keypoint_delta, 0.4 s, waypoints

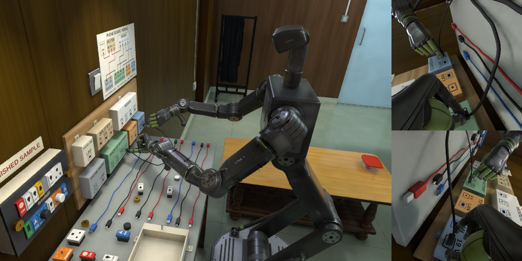R -235 704 1401, -93 35 13, -14 0 -99, 19, tips 15 24 124, 16 71 125, 6 44 74, -10 40 66, -22 39 59. L -263 713 1145, -91 39 16, -16 3 -99, 0, tips 13 -32 125, 19 -39 121, 6 -44 68, -10 -42 60, -22 -40 55. Base. Camera 794, 2 46 89, 100 -5 0

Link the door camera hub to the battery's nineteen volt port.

R496503501500501499500501499t500500500i501500500m500500500r500501500l500500500 L493501500499498500500498500t503485496i499499500m500501500r500500500l500500500 B501500500
